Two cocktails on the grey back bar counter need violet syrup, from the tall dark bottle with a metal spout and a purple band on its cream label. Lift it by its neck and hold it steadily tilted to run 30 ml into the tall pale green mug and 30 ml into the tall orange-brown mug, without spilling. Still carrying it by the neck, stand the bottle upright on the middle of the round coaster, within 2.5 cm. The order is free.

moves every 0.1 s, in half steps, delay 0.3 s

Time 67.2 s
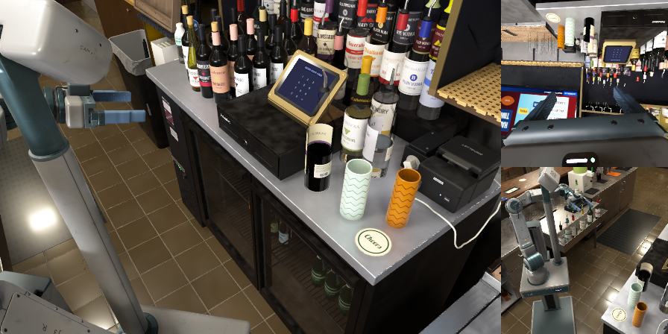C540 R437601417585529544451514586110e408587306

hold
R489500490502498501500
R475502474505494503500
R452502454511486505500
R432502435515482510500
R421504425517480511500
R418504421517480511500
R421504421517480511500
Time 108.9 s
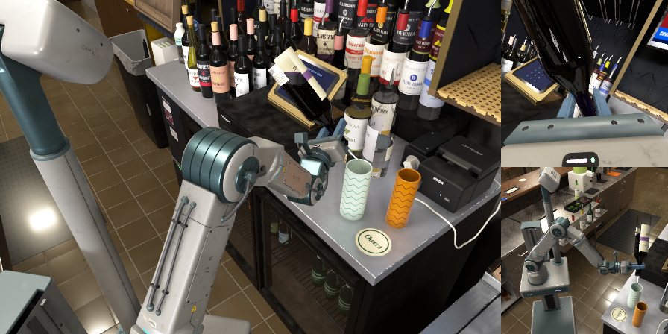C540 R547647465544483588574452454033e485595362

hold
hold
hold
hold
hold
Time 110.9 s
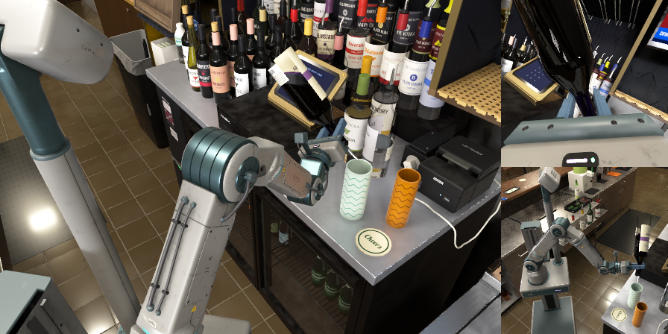C540 R547647465544483588574452454033e485595362

hold
hold
hold
hold
hold
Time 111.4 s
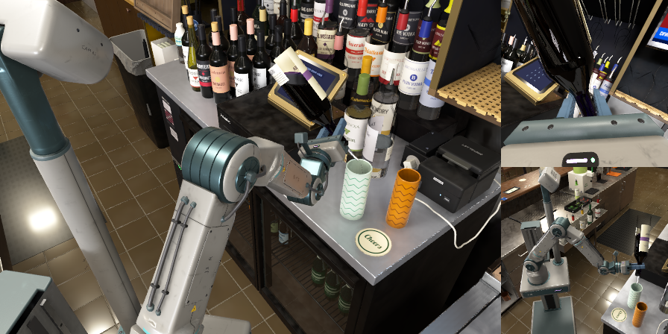C540 R547647465544483588574452454033e485595362

hold
hold
hold
hold
hold
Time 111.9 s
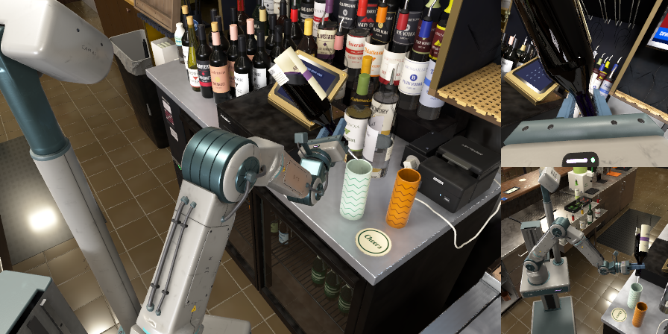C540 R547647465544483588574452454033e485595362

hold
hold
hold
hold
hold
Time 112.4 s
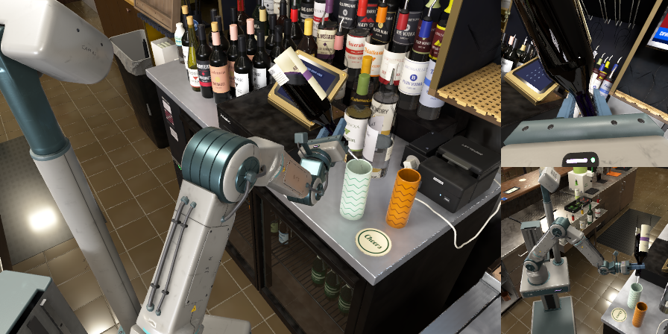C540 R547647465544483588574452454033e485595362

hold
hold
hold
hold
hold
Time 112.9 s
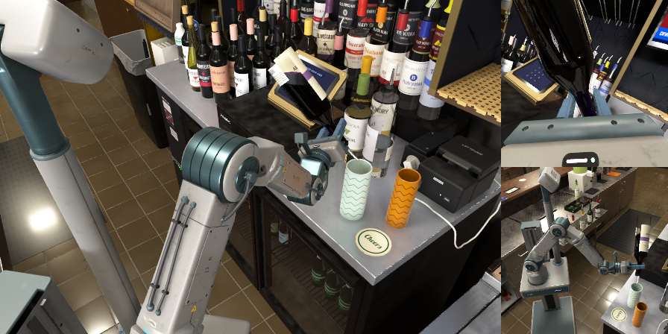C540 R547647465544483588574452454033e485595362

hold
hold
hold
hold
hold
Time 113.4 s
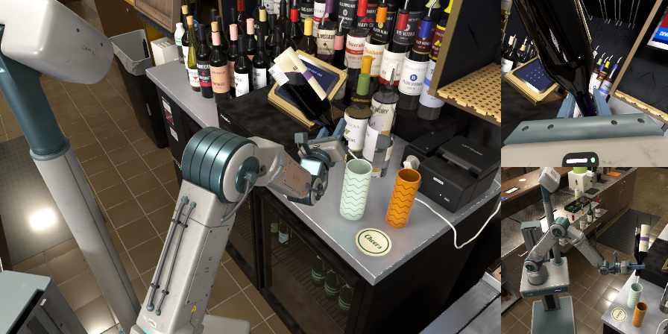C540 R547647465544483588574452454033e485595362

hold
hold
hold
hold
hold
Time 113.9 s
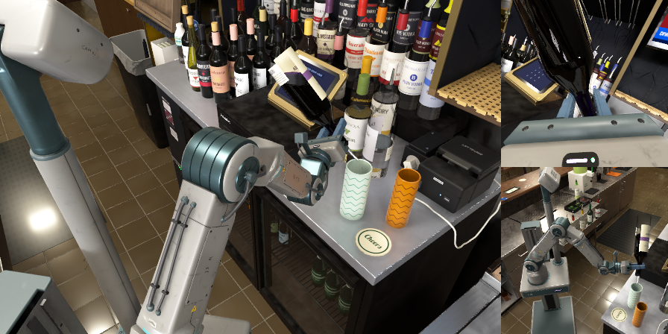C540 R547647465544483588574452454033e485595362

hold
hold
hold
hold
hold
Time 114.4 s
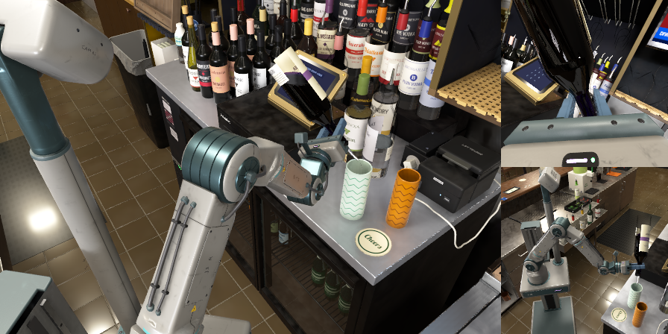C540 R547647465544483588574452454033e485595362

hold
hold
hold
hold
hold
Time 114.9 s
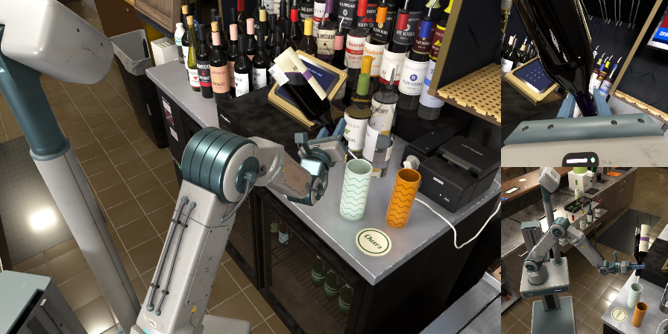C540 R547647465544483588574452454033e485595362

hold
hold
hold
hold
hold
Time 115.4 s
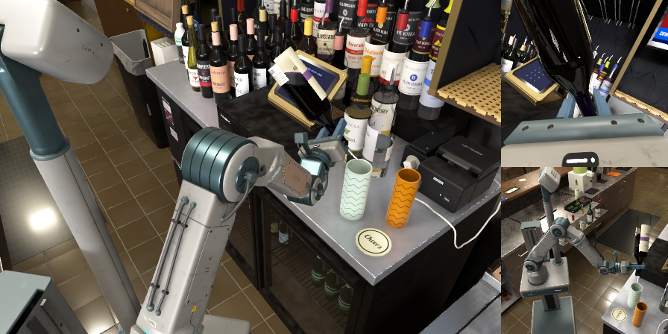C540 R547647465544483588574452454033e485595362

hold
hold
hold
hold
hold
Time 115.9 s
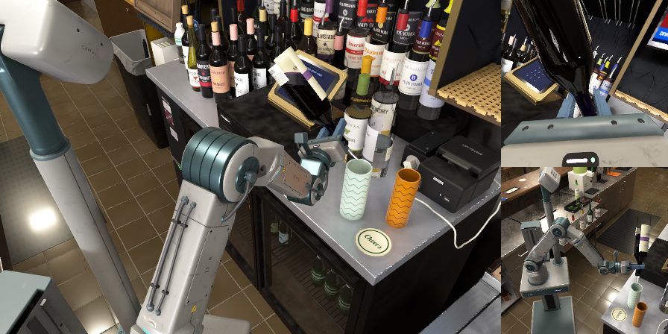C540 R547647465544483588574452454033e485595362

hold
hold
hold
hold
hold
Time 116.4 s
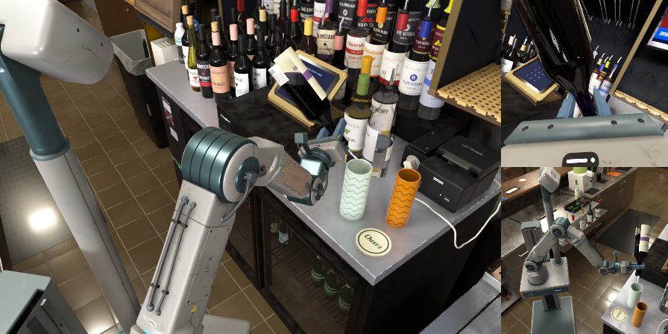C540 R547647465544483588574452454033e485595362

hold
hold
hold
hold
hold
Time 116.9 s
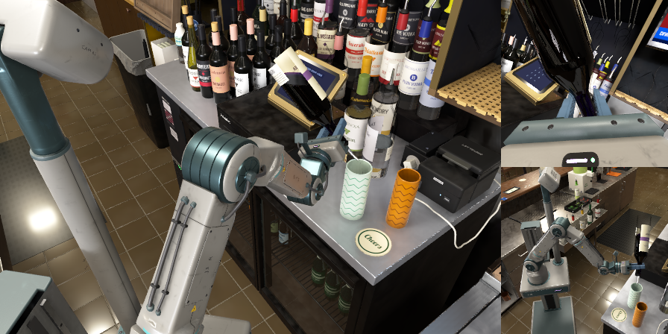C540 R547647465544483588574452454033e485595362

hold
hold
hold
hold
hold
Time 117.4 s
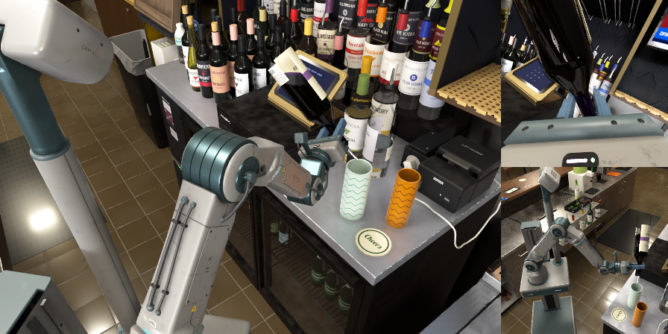C540 R547647465544483588574452454033e485595362

hold
hold
hold
hold
hold
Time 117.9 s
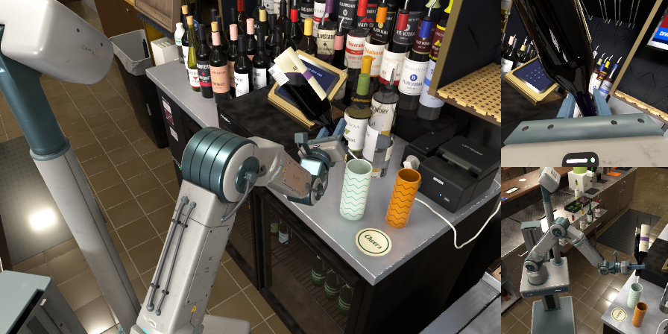C540 R547647465544483588574452454033e485595362

hold
hold
hold
R495498502500500500500
R488504505496500491490
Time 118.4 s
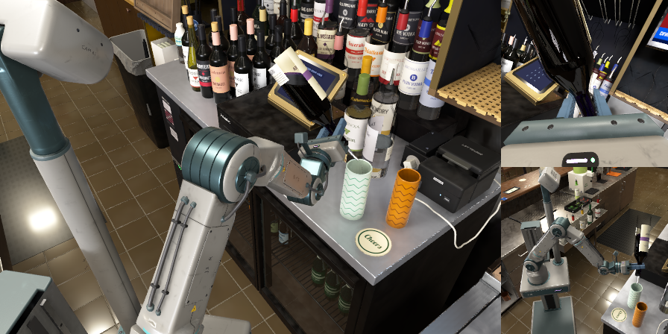C540 R547647465544483588574452454033e485595362

R483510507489500481500
R483512507487500478500
R486514506485500477500
R486514506487500478500
R489516504487500478500
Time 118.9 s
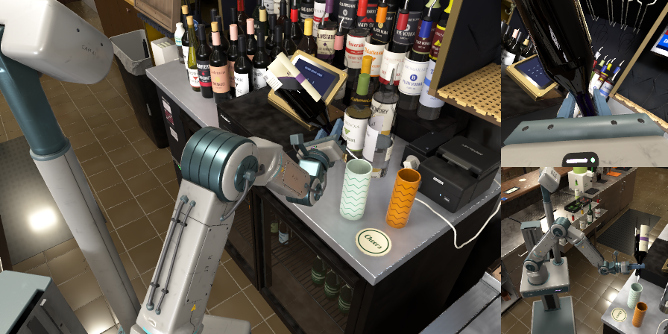C540 R546649466542484589569441457033e484596363

R493518501487500478500
R497518496487502478500
R499516497487502478500
R500510496488500479500
R504504493487500480500
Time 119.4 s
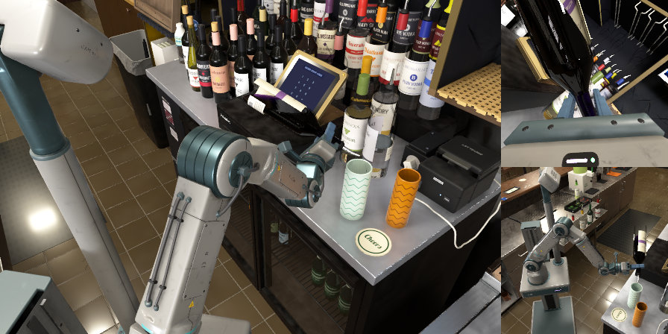C540 R543655468538489592546416471033e482597366

R504494491487500480500
R504484493489500481500
R503472495493500487500
R505462494497500496500
R521454486504500506500
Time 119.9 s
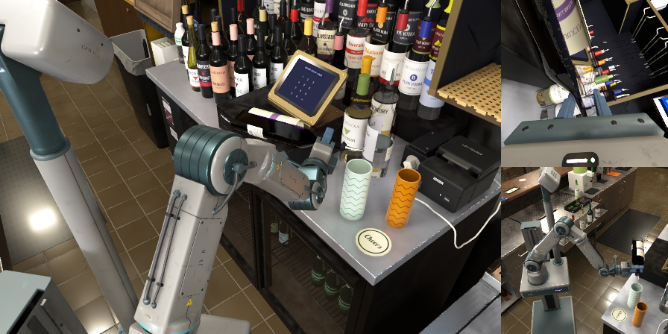C540 R543659467536496593517402490033e480597368

R540452473508498511500
R563456464509498513500e521494481
R574460463509498513500e528502485
R580470466509498513500e538510490
R580482469509498513500e545516495
